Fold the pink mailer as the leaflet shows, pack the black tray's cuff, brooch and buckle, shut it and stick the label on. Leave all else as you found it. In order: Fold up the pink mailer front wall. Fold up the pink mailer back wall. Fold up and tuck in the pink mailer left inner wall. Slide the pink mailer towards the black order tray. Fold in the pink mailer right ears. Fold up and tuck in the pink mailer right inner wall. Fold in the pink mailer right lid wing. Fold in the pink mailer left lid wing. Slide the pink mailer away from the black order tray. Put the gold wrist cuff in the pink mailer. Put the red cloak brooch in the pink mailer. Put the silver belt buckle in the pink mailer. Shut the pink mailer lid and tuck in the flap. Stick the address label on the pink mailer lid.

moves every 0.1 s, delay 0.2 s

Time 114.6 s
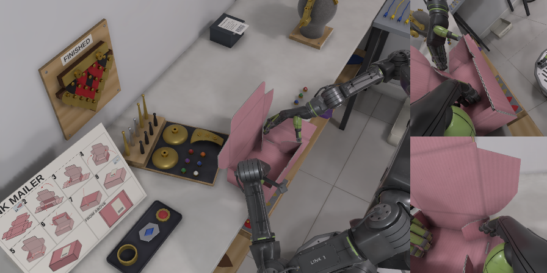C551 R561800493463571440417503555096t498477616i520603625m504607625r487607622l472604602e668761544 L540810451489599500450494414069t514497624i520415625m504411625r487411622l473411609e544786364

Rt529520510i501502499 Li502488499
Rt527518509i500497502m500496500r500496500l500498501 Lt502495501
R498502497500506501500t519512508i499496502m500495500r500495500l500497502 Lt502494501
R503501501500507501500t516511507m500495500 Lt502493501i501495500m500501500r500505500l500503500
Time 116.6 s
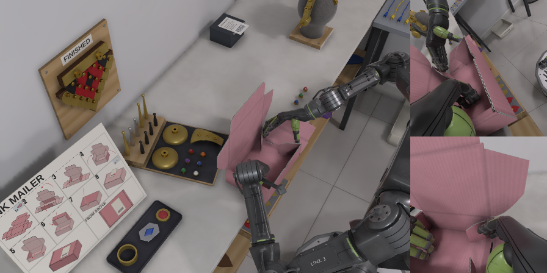C551 R559799490462572442418504558096t485479612i521600626m504604625r487604622l472602603e664762544 L539810451489599501450495414069t515496624i519413625m504412625r488416622l474418611e544786363

R494505485t540518516i500501500 Ll499496498
Rt546523517i500498501m501504500 Ll499496498
Rt548527517m501505499
R493504489t550530516 Lt501495501
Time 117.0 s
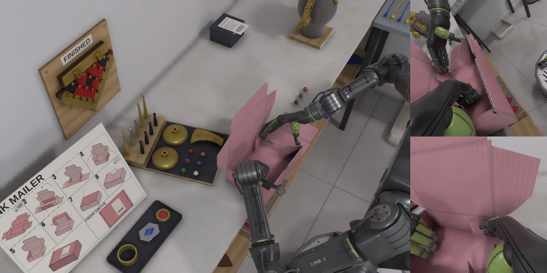C551 R559800489462572442418503557096t484477609i521608623m503604626r487607622l473602604e662764543 L539810450490599501449496414071t514499624i520413626m504412625r488416622l474418611e544786362

Rt551533515
Rt551535515m500505499 Ll499497498
Rt551537514 Lt502494501l499497498
Rt551538513m500505499 Li500498500l499497498
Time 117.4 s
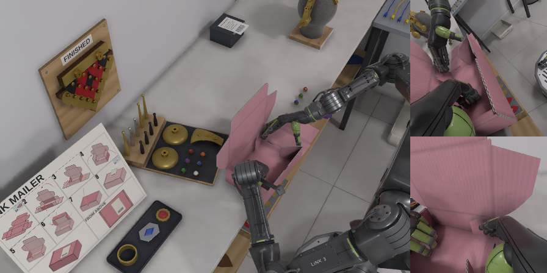C551 R560800488463572441417503556096t488477612i521606624m504605626r487607622l473602604e662763543 L539810450490599501449496414071t513499624i520413626m504412625r488416622l474417611e544786362

R492504491t540529513i500494501m500495499r500492500l499495503 Ll499496498
R498504499t530525512i500488501m500489499r500488500 Ll499496498
R505504507498509502500t526522511i500493501m500489500 Lt503495501l499496498
R509504513499509502500t524508508i500495500m500495500r500497499l500497501 Lt503496501
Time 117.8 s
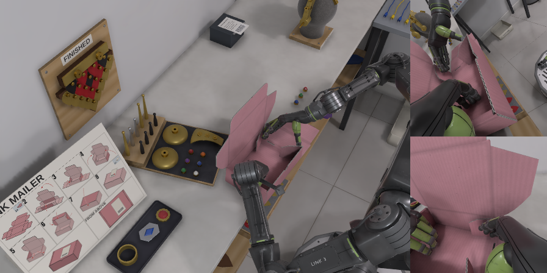C551 R560800489464572441417504556096t490479614i521602625m504603625r487603622l472599605e663763543 L539810450490600501449496414070t512498624i520413625m504412625r488416622l474418611e544786362

R512504517500508502500t519505505i500501500r500495500l500497501 Li501498500
R514502519500507501500t514521507i500490501m500496500
R514499519t509540505i499482501m500491500 Ll499497498
R506500514t506553500i499473498m500485499r500500499l499504499 Ll499497498
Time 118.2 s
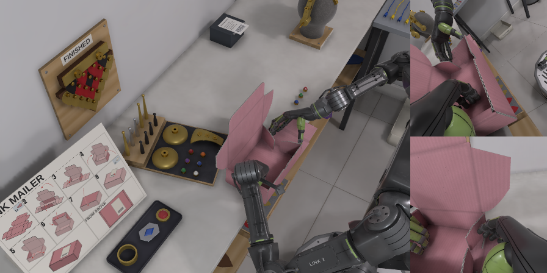C551 R566801495459571442420503560093t508488622i521595626m504596625r487594622l473591608e671761544 L539810450490600500449495414071t513498624i520412625m504412625r488416622l474417611e543786363

R497500508t504542496i499479498m500487499r500501500e500496501 Ll499497498
R493500505t503525491i500490498m500493499 Ll499496498
R494499504t500474499i501511501m500499501r500489500l500491501 Lt501497501l499496498
R497500503500501500500t499457501i501525501m500513501r500500499l500501500 Lm500499500l499496498
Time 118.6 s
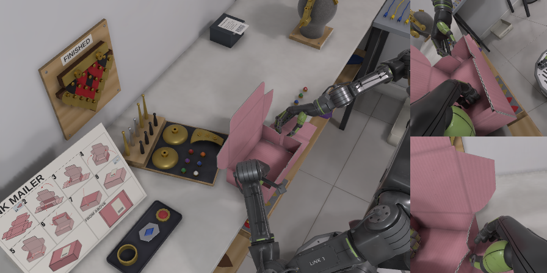C551 R567800500457571444422503563019t516540624i520568625m504581624r487593622l472594608e676759544 L540810451489599500450495414071t514498624i520412625m504412625r488416622l474418611e543786364

Rt498456503r500502500l500502499
Rt499478500 Lt501493501i501501501m500501500
Rt500494500 L500500500500500500500t502489501i501503501l499497498
Ll499497498
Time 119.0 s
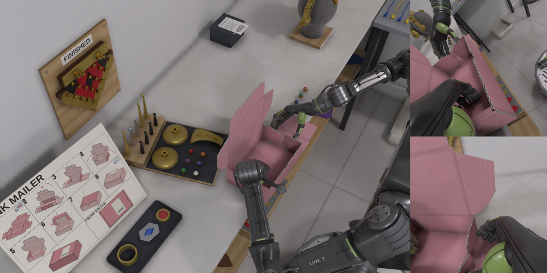C551 R566801501457571444423503563074t515502625i521591626m504591625r487592622l472593608e675759544 L540810451489599500450495414072t514499624i520411625m504412625r488416622l474417611e544786363

L500500501t501493500m500501500l499497498
Rt501501500 Lt500495500i500503500m500503500r500502500l499498498
Rt501501500 Lt500495500i500504500r500503500l499499498
Lm500504500r500504500l499501498
